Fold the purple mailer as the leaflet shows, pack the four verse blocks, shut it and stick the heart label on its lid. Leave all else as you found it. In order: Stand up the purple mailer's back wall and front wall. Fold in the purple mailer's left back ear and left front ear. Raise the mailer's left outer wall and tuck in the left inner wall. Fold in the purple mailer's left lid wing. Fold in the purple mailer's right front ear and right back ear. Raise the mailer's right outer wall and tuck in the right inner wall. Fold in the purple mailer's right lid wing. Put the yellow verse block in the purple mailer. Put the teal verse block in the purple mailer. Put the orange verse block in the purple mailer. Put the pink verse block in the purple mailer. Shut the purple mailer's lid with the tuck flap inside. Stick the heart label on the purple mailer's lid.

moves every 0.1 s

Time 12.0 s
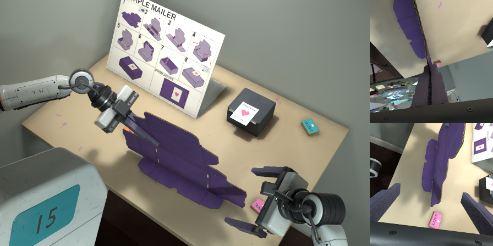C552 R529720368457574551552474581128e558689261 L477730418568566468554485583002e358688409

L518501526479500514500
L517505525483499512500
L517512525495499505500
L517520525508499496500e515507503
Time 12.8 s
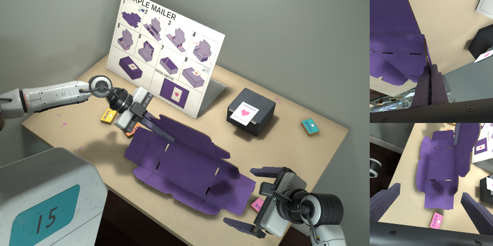C552 R528721369456574552552474581128e558689261 L486748430577561481549463579002e368695414

R486517506502500501500 L490539485529501484500
R480524509503499501500 L490533484525501485500
R476529511503499501500 L493524487517501489500
R474532511503499502500 L496515492510501494500
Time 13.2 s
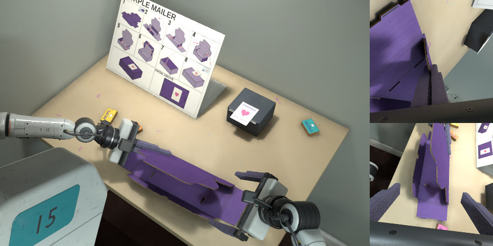C552 R518732373455571554552472581128e559692262 L482761425588548498539431562002e354704411

R475530511503499502500 L498507497505501498500
R479525509503499502500
R484519507503500501500
R490513504e500499504 L500500500
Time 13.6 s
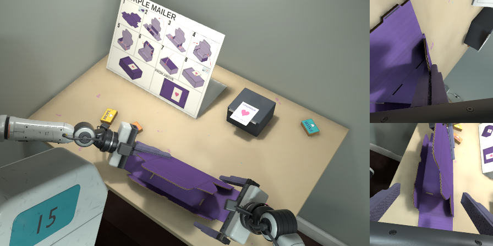C552 R510743376453568557552469580128e560695265 L482762424588547499538430560002e353706411

R495506502
hold
hold
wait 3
L500501501
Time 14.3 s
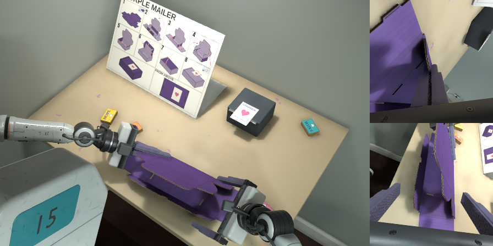C552 R509743377453568557552469580128e560694266 L482762424588547499538430560002e353706411

hold
hold
hold
R497504503
R493509507
